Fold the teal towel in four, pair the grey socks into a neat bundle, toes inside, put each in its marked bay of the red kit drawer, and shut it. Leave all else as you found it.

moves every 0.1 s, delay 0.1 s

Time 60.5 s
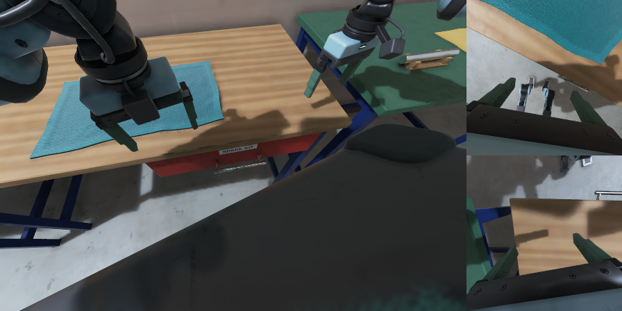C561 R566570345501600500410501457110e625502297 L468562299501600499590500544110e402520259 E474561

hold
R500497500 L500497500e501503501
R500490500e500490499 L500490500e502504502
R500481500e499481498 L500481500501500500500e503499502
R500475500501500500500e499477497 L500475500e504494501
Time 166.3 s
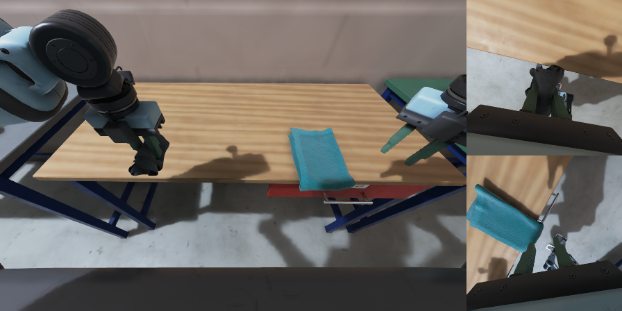C552 R592566305500600500566500425036e641535250 L453571311500600500600500499023e383528280 E500552

B493493500
B493492500
B493493500
B493493500
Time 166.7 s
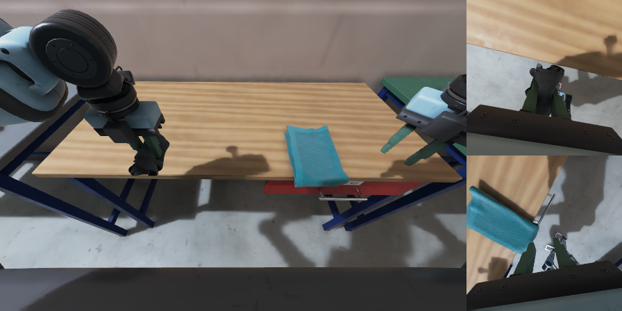C552 R592565305500600500566500425036e642535250 L453571311500600500600500499023e383528279 E500552

B494493500
B494494500
B495495500
B496496500
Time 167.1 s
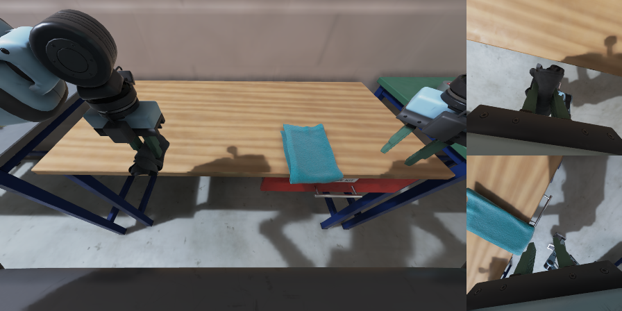C552 R592566305500600500566501425036e641535251 L452571311500600500600500499023e382528280 E500552

B497496500
B498497500
hold
hold
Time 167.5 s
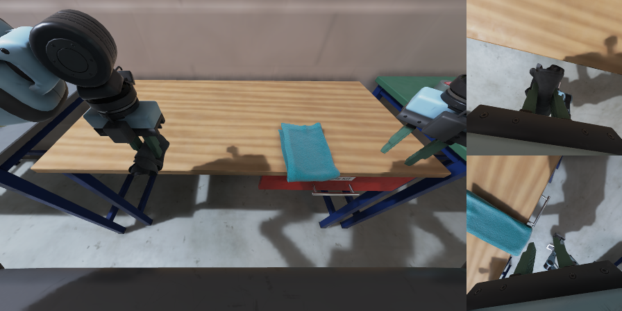C552 R592566305499600500566501425036e641535251 L452571311500600500600500499023e382528280 E500552

B499500500
hold
B498498500
B498497500
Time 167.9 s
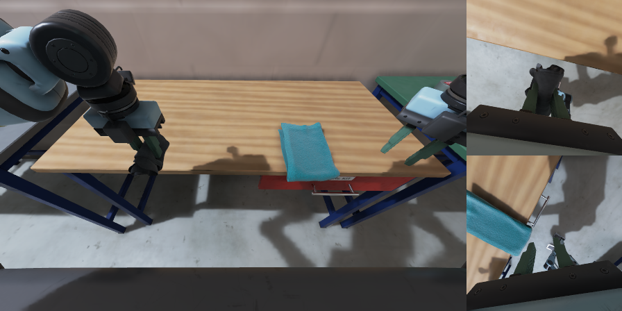C552 R592565305500600500566500425036e642535250 L453571311500600500600500499023e383528280 E500552

B497497500
B497497500
B496496500
B496496500
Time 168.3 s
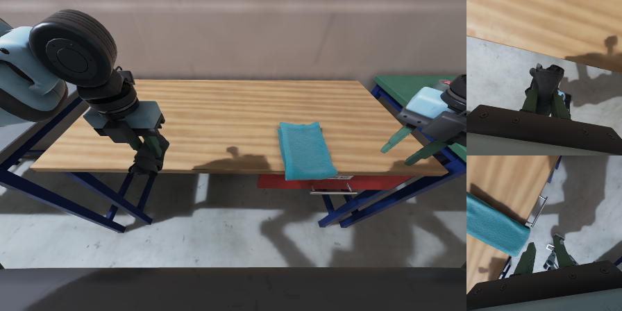C552 R592565305500600500566500425036e642535250 L453571311500600500600500499023e383528279 E500552

B496496500
B495495500
B494494500
B494493500
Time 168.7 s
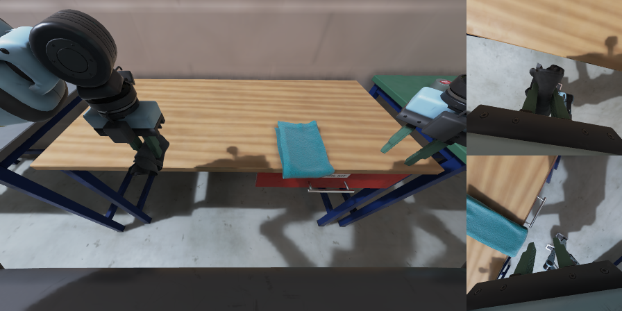C552 R592565305500600500566500425036e642535250 L453571311500600500600500499023e383528279 E500552

B494493500
B493493500
B493493500
B492492500
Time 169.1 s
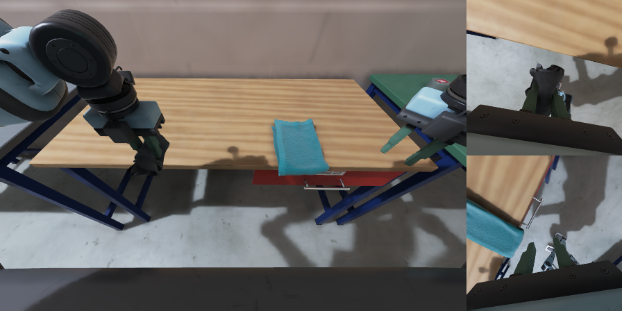C552 R592566305500600500566500425036e642535250 L453571311500600500600500499023e383528279 E500552

B492492500
B492491500
B491491500
B491491500
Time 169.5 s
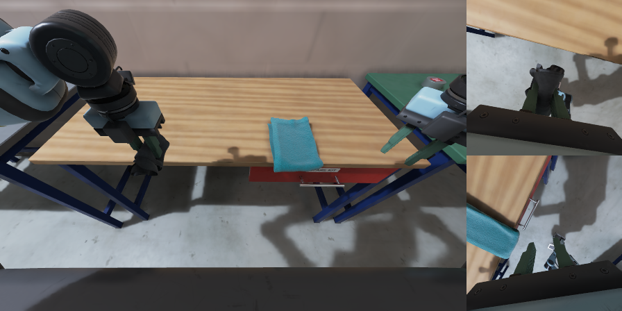C552 R592565305500600500566500425036e642535250 L453571311500600500600500499023e383528279 E500552

B490490500
B490489500
B490489500
B490490500
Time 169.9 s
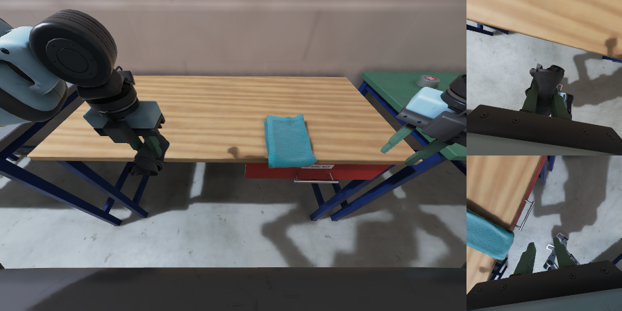C552 R592566305500600500566500425036e641535251 L453571311500600500600500499023e382528280 E500552

B489489500
B489489500
B489488500
B489488499
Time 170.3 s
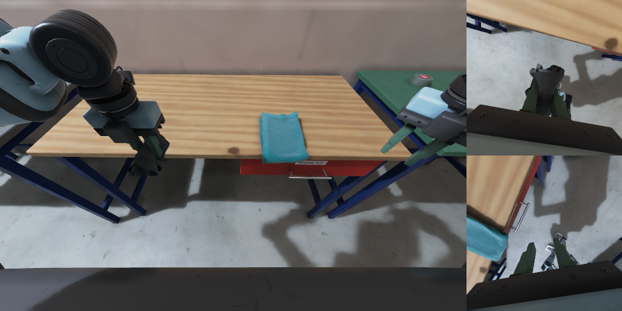C551 R592565305500600500566500425036e642535250 L453571311500600500600500499023e383528279 E500552

B488488500
B488488500
B488488500
B488488500
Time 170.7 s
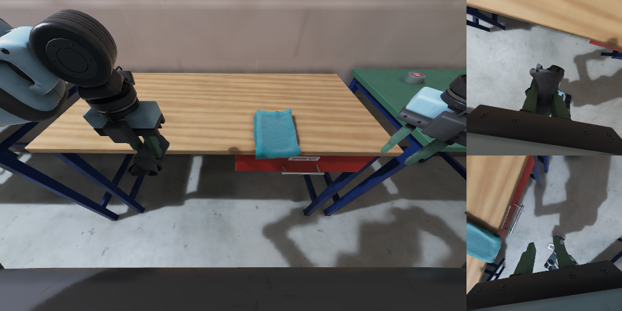C551 R592565305500600500566500425036e642535250 L453571311500600500600500499023e383528279 E500552

B488487500
B488487500
B488487500
B488487500
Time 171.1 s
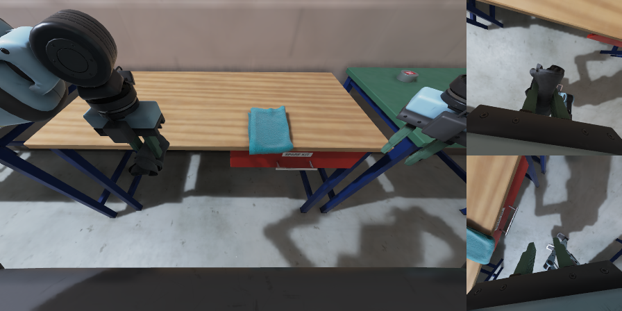C552 R592566305500600500566500425036e641535251 L453571311500600500600500499023e383528280 E500552

B487487500
B487487500
B487487500
B488487500
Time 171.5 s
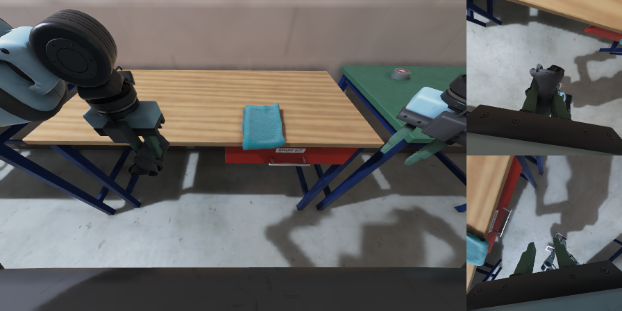C552 R592565305500600500566500425036e642535250 L453571311500600500600500499023e383528279 E500552

B488487500
B488488500
B488488500
B488488500
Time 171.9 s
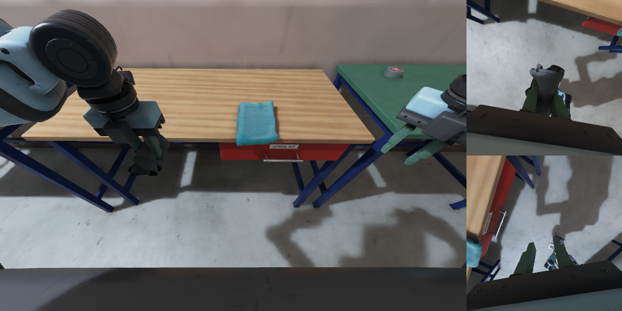C552 R592565305500600500566500425036e641535250 L453571311500600500600500499023e383528280 E500552

B488488500
B488488500
B489488500
B489488500
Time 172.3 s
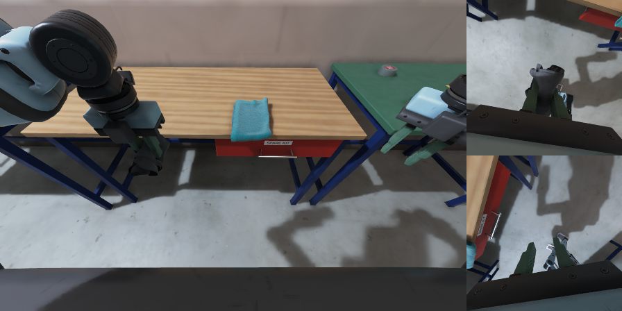C552 R592565305500600500566500425036e642535250 L453571311500600500600500499023e383528279 E500552

B489488500
B489488500
B489489499
B489490499
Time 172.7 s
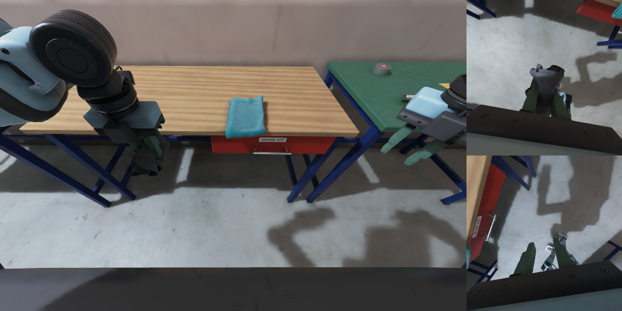C552 R592566305500600500566500425036e642535250 L453571311500600500600500499023e383528279 E500552

B490490500
B491490501
B491490500
B491490500
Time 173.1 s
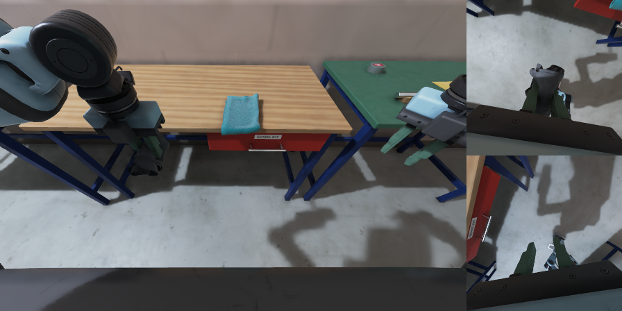C552 R592566305500600500566500425036e641535250 L453571311500600500600500499023e383528280 E500552

B491491500
B491492500
B492492500
B493492500
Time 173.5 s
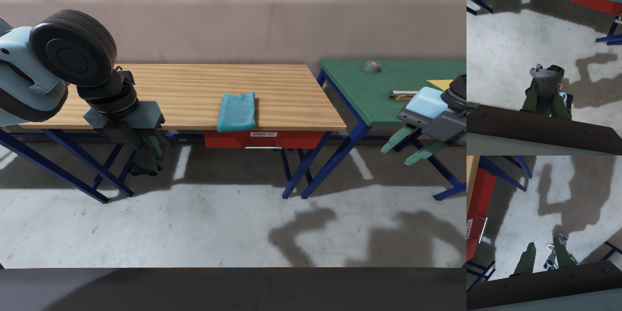C552 R592565305500600500566500425036e642535251 L453571311500600500600500499023e383528280 E500552

B493492500
B493493500
B494494500
B494494500
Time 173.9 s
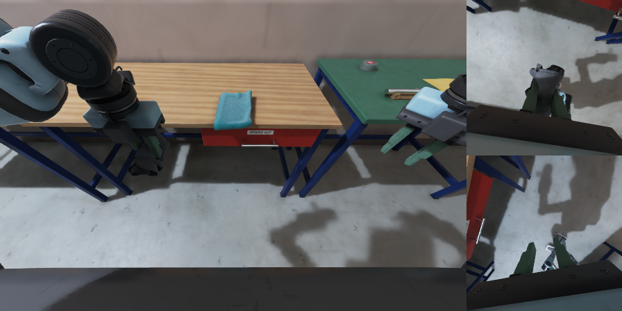C551 R592565305500600500566501425036e641535251 L452571311500600500600500499023e383528280 E500552

B495494500
B495495500
B496496500
B496496500
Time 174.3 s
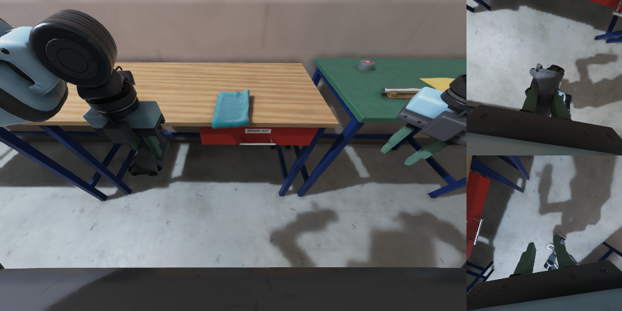C552 R592566305500600500566501425036e641535251 L452571311500600500600500499023e382528280 E500552

B497496500
B497497500
B497498500
B498498500
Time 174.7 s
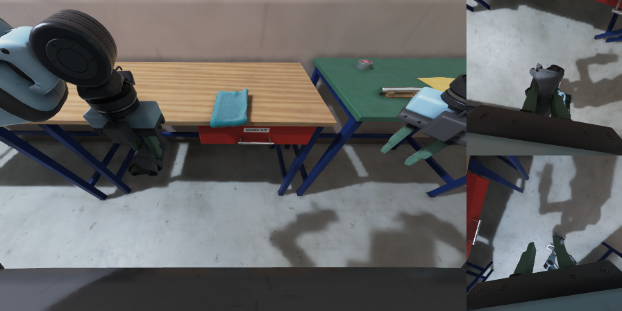C552 R592566305499600500566501425036e641535250 L452571311500600500600500499023e382528279 E500552

hold
B499499500
hold
hold
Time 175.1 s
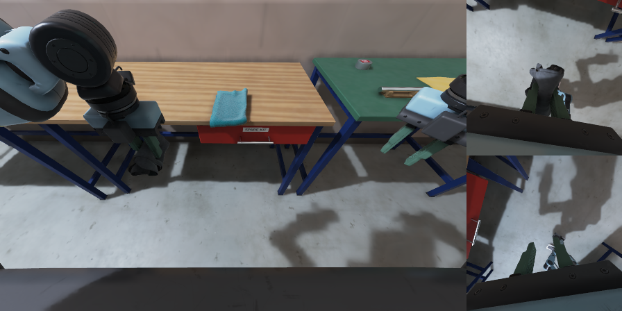C552 R592566305500600500566500425036e641535250 L453571311500600500600500499023e383528279 E500552

hold
hold
R495504504502501501500
R489509509505503502503
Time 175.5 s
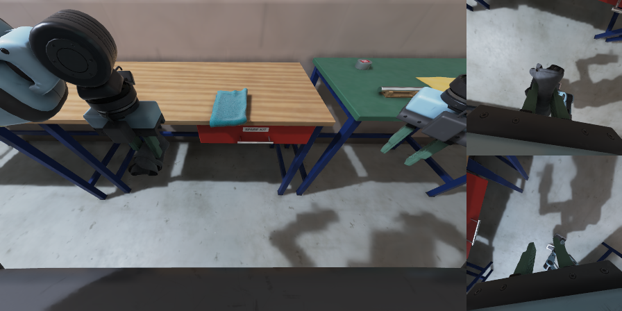C552 R592566305499600501566501425036e641535251 L453571311500600500600500499023e383528280 E500552

R479516518509506503500
R471522525512508505500
R467526528514509506500
R466527530515510506506
